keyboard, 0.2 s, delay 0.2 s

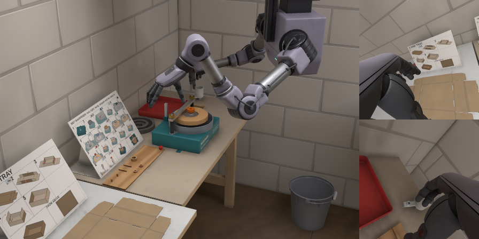R 68 1048 2691, 3 100 1, -11 -1 99, 60, tips 15 9 124, 24 84 125, 5 84 125, -11 40 66, -27 38 59. L -53 675 1575, 0 100 0, 99 0 12, 96, tips 15 12 123, 26 -105 124, 5 -106 125, -16 -106 122, -40 -102 103. Base. Camera 1202, -1 43 90, 100 1 0

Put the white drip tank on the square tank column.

R> d12 f9 w42 x1
